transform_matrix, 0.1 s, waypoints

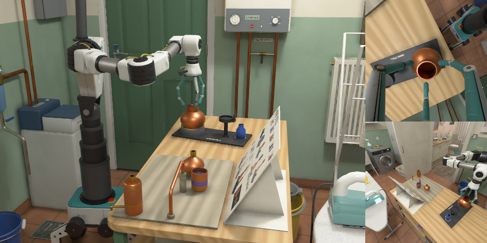R 541 -105 973, 0 2 -100, -34 94 1, 77, tips 0 -45 200, 39 23 200, -39 23 200. Base. Camera 625 -1944 1522, -7 94 -33, 100 7 -1
matrix: -0.942 -0.335 0.002 0.541 -0.335 0.942 0.015 -0.105 -0.007 0.014 -1.000 0.973; gripper: 0.077; thumb: 0.000 -0.045 0.200; index: 0.039 0.023 0.200; middle: -0.039 0.023 0.200
base: 0.000 0.000 0.000

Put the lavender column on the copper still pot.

matrix: -0.978 -0.211 0.000 0.550 -0.211 0.978 0.007 -0.187 -0.002 0.007 -1.000 1.017; gripper: 0.078
